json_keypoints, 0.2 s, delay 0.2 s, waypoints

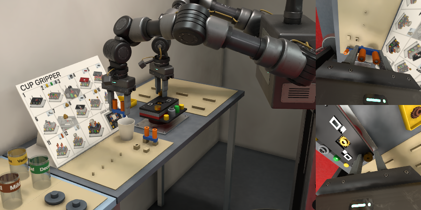R 530 -95 96, 0 0 -100, 62 -78 0, 35. L 662 219 149, 0 0 -100, 88 -47 0, 55. Base. Camera 455 1579 728, 5 -92 -38, -100 -5 0
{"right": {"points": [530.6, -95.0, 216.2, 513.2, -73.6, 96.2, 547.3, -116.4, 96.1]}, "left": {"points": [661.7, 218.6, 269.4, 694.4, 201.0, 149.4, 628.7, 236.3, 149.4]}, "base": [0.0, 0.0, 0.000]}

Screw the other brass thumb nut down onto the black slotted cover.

{"right": {"points": [530.3, -94.7, 216.6, 503.6, -95.8, 96.7, 556.3, -94.0, 96.5]}, "left": {"points": [661.4, 218.2, 270.3, 691.5, 202.0, 150.3, 631.0, 234.4, 150.4]}, "base": [0.1, 0.0, 0.001]}
